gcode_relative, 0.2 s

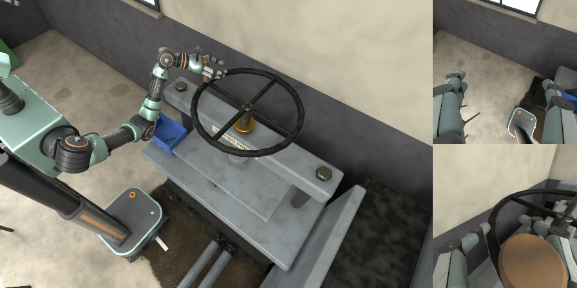R 704 -347 567, 68 -66 -32, -70 -72 0, 49, tips 0 -34 146, 12 32 147, -12 32 147. L 300 487 742, 57 29 -77, 41 -91 -4, 126, tips 0 75 145, 12 -74 147, -12 -74 147. Camera 66 -825 1247, 41 33 -85, 62 -78 0

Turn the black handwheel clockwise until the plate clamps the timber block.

T1 G91 G1 X51.5 Y-14.6 Z-0.9 A0.1 B-0.2 C1.8 S56.1
T1 M100 (index) 0.0 2.5 -0.1
T2 G91 G1 X-0.3 Y0.8 Z-0.2
